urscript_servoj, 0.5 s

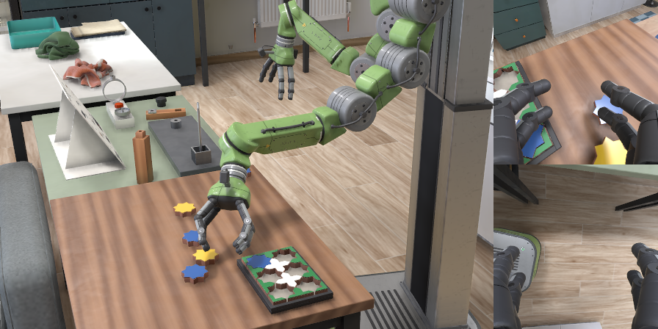R joints 39 -34 50 108 122 150 155, 334 -381 129, 19 -8 -98, 27 -95 13, 126, tips 18 -74 147, 18 74 147, -18 74 147, -18 -74 147. L joints 17 13 34 45 115 74 -48, 621 526 84, 28 74 -62, 93 -36 -1, 58, tips 18 37 147, 18 -37 146, -18 -37 146, -18 37 147. Torso joints 733. Base. Camera 729 1825 852, -12 -90 -41, -99 14 -3
servoj([0.6747, -0.5848, 0.8799, 1.8902, 2.1300, 2.6114, 2.7060]) # right
rq_move(0) # right
set_thumb([0.018, -0.074, 0.147]) # right
set_index([0.018, 0.074, 0.147]) # right
set_middle([-0.018, 0.074, 0.147]) # right
set_ring([-0.018, -0.074, 0.147]) # right
servoj([0.2973, 0.2256, 0.5982, 0.7771, 2.0053, 1.2854, -0.8329]) # left
rq_move(138) # left
set_thumb([0.018, 0.037, 0.147]) # left
set_index([0.018, -0.037, 0.146]) # left
set_middle([-0.018, -0.037, 0.146]) # left
set_ring([-0.018, 0.037, 0.147]) # left
set_torso([0.733])
set_base([0.000, 0.000, 0.0000])

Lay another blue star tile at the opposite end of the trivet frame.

servoj([0.6765, -0.5868, 0.8805, 1.8919, 2.1304, 2.6116, 2.7045]) # right
servoj([0.2939, 0.4503, 0.4145, 0.6134, 2.0819, 1.0295, -0.7622]) # left
